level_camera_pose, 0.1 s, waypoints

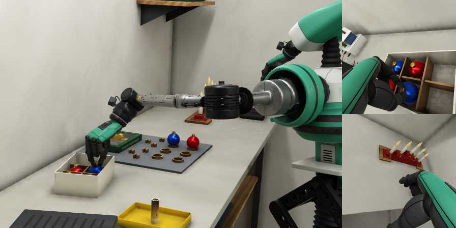R 448 372 2211, 0 100 0, -65 0 76, 96, tips 15 -12 123, 21 106 124, 4 106 125, -13 107 122, -28 104 102. L -208 530 1558, -5 100 -1, 84 5 55, 1, tips 15 -34 124, 16 -56 125, 6 -45 63, -10 -42 56, -22 -42 51. Base. Camera 609, 1 23 97, 100 -4 0
R612593803500600500435500576096t500500500i500500500m500500500r500500500l500500500 L448632639495600499584505555001t500500500i500500500m500500500r500500500l500500500 B500500500

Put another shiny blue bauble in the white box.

L448635639495600499584505555000t501487496i502512495
